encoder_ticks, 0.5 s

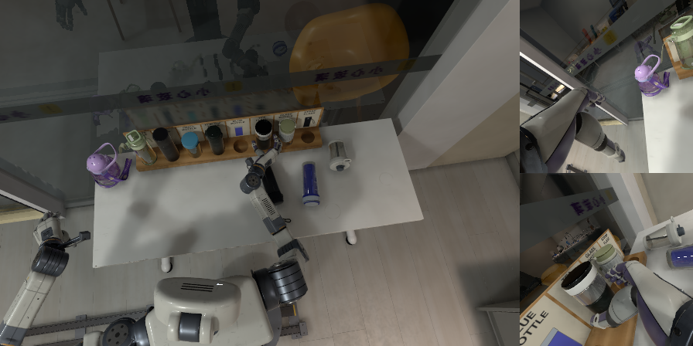R joints 12 16 -12 91 127 60 -32, 650 -377 867, 94 -12 -31, -10 -99 7, 79, tips 15 0 125, 21 94 125, 4 94 126, -13 95 122, -28 93 108. L joints 65 91 -59 132 50 -70 62, 480 400 1050, 20 10 -97, -95 -24 -22, 96, tips 15 12 123, 21 -106 124, 4 -106 125, -13 -107 122, -28 -104 102. Torso joints 689. Base. Camera 42 -138 2177, 34 -12 -93, -34 -94 0
2186,2225,1910,3082,3495,2736,1680,79,15,0,125,21,94,125,4,94,126,-13,95,122,-28,93,108,2782,3081,1381,3550,2618,1256,2751,96,15,12,123,21,-106,124,4,-106,125,-13,-107,122,-28,-104,102,689,0,0,2048

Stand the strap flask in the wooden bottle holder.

1970,2553,1882,3270,3512,2437,1594,79,15,0,125,21,94,125,4,94,126,-13,94,122,-28,95,108,2782,3081,1381,3549,2618,1256,2750,96,15,12,123,21,-106,124,4,-106,125,-13,-107,122,-28,-104,102,689,0,0,2048
